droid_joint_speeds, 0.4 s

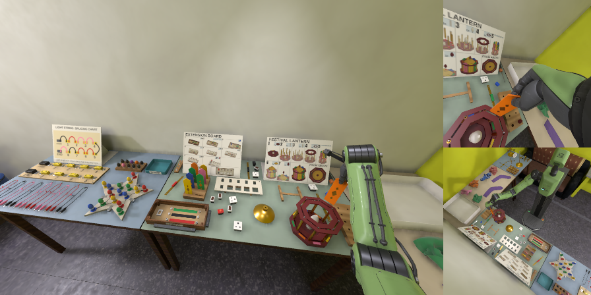R joints 43 30 82 -95 33, 615 -453 1094, 1 -5 -100, 66 -75 4, 0, tips 15 38 124, 23 52 125, 6 53 125, -10 43 56. Torso joints 792. Base. Camera 138 9 1564, 81 8 -58, 10 -99 0

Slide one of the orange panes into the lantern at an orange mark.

[-0.06, -0.02, -0.05, 0.13, 0.01, 1.00, 0.000, 0.000, 0.000, 0.000, 0.000, 0.000, 0.000, 0.000, 0.000, 0.000, 0.000, 0.000, 0.000, 0.000, 0.000, 0.000]
